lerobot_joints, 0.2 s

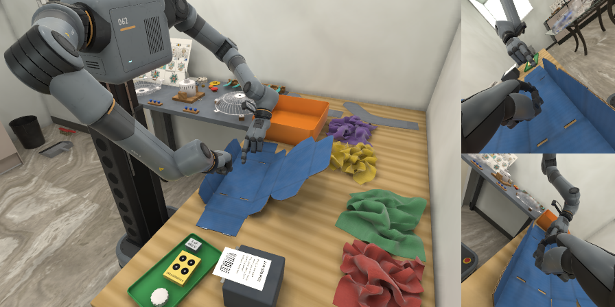R joints 77 61 -127 101 12 25 40, 440 -104 84, 0 19 -98, -6 98 19, 0, tips 35 77 95, 30 110 120, 6 41 65, -13 38 59. L joints 19 50 -46 106 82 -47 -51, 458 102 50, 2 -14 -99, -14 98 -15, 0, tips 35 -77 95, 30 -110 121, 6 -40 65, -13 -38 59. Torso joints 772. Base. Camera 828 -689 639, -42 72 -55, 88 48 -4
{"right_j1.pos": 76.8, "right_j2.pos": 60.5, "right_j3.pos": -127.2, "right_j4.pos": 100.6, "right_j5.pos": 12.4, "right_j6.pos": 25.2, "right_j7.pos": 39.9, "right_grip.pos": 0, "right_thumb_x.pos": 35.4, "right_thumb_y.pos": 77.3, "right_thumb_z.pos": 94.5, "right_index_x.pos": 29.6, "right_index_y.pos": 110.5, "right_index_z.pos": 120.1, "right_middle_x.pos": 5.6, "right_middle_y.pos": 40.6, "right_middle_z.pos": 64.9, "right_ring_x.pos": -13.0, "right_ring_y.pos": 37.8, "right_ring_z.pos": 59.4, "left_j1.pos": 18.6, "left_j2.pos": 50.0, "left_j3.pos": -46.4, "left_j4.pos": 105.7, "left_j5.pos": 81.7, "left_j6.pos": -47.1, "left_j7.pos": -51.2, "left_grip.pos": 0, "left_thumb_x.pos": 35.3, "left_thumb_y.pos": -77.2, "left_thumb_z.pos": 94.8, "left_index_x.pos": 29.5, "left_index_y.pos": -110.2, "left_index_z.pos": 120.8, "left_middle_x.pos": 5.6, "left_middle_y.pos": -40.2, "left_middle_z.pos": 64.6, "left_ring_x.pos": -13.0, "left_ring_y.pos": -37.5, "left_ring_z.pos": 59.3, "t1.pos": 771.5, "forward.pos": 0.0, "left.pos": 0.0, "turn_left.pos": 0.0}

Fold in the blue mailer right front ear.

{"right_j1.pos": 73.6, "right_j2.pos": 55.3, "right_j3.pos": -127.3, "right_j4.pos": 93.6, "right_j5.pos": 12.4, "right_j6.pos": 27.6, "right_j7.pos": 38.6, "right_grip.pos": 0, "right_thumb_x.pos": 35.3, "right_thumb_y.pos": 77.4, "right_thumb_z.pos": 94.4, "right_index_x.pos": 29.3, "right_index_y.pos": 110.3, "right_index_z.pos": 120.1, "right_middle_x.pos": 5.6, "right_middle_y.pos": 40.4, "right_middle_z.pos": 65.4, "right_ring_x.pos": -12.8, "right_ring_y.pos": 37.5, "right_ring_z.pos": 60.1, "left_j1.pos": 14.5, "left_j2.pos": 52.0, "left_j3.pos": -46.0, "left_j4.pos": 106.5, "left_j5.pos": 82.4, "left_j6.pos": -44.8, "left_j7.pos": -54.2, "left_grip.pos": 0, "left_thumb_x.pos": 35.3, "left_thumb_y.pos": -77.4, "left_thumb_z.pos": 94.6, "left_index_x.pos": 29.1, "left_index_y.pos": -109.7, "left_index_z.pos": 120.6, "left_middle_x.pos": 5.6, "left_middle_y.pos": -40.2, "left_middle_z.pos": 64.5, "left_ring_x.pos": -13.0, "left_ring_y.pos": -37.5, "left_ring_z.pos": 59.2, "t1.pos": 771.5, "forward.pos": 0.0, "left.pos": 0.0, "turn_left.pos": 0.0}
